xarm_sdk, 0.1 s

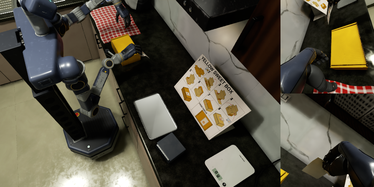R 518 -33 189, 80 8 -59, 59 7 80, 0, tips 15 42 124, 22 52 125, 4 53 125, -12 46 121, -28 50 109. L 542 298 172, -10 9 -99, -43 89 12, 70, tips 15 -4 124, 21 -89 126, 4 -89 125, -13 -89 122, -27 -91 108. Base. Camera 114 -841 1067, 25 48 -84, 89 -46 0
right.set_servo_cartesian([517.8, -33.3, 189.0, 126.4, 0.3, 96.2])
right.set_gripper_position(0)
right.move_thumb(15.5, 41.8, 123.7)
right.move_index(21.5, 52.0, 125.3)
right.move_middle(4.2, 52.8, 125.2)
right.move_ring(-11.9, 46.5, 120.6)
right.move_little(-28.0, 49.6, 109.4)
left.set_servo_cartesian([541.6, 297.9, 172.4, 173.1, -3.0, -153.9])
left.set_gripper_position(619)
left.move_thumb(15.2, -4.4, 124.5)
left.move_index(20.6, -89.1, 125.6)
left.move_middle(4.3, -89.4, 125.1)
left.move_ring(-12.7, -89.4, 121.8)
left.move_little(-27.4, -91.4, 108.3)
base.move(0.0, 0.0, 0.0)

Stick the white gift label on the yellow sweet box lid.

right.set_servo_cartesian([512.1, 17.7, 186.2, 124.7, 0.4, 94.9])
right.set_gripper_position(3)
right.move_thumb(16.4, 54.4, 118.8)
right.move_index(20.3, 42.5, 121.3)
right.move_middle(4.3, 48.5, 122.9)
right.move_ring(-11.8, 46.9, 120.8)
right.move_little(-27.9, 49.6, 109.4)
left.set_servo_cartesian([541.5, 297.9, 172.3, 173.0, -3.0, -153.9])
left.set_gripper_position(621)
left.move_thumb(15.2, -4.6, 124.5)
left.move_index(20.7, -89.0, 125.6)
left.move_middle(4.3, -89.3, 125.1)
left.move_ring(-12.6, -89.6, 121.8)
left.move_little(-27.8, -91.0, 108.1)
base.move(0.0, 0.1, 0.0)
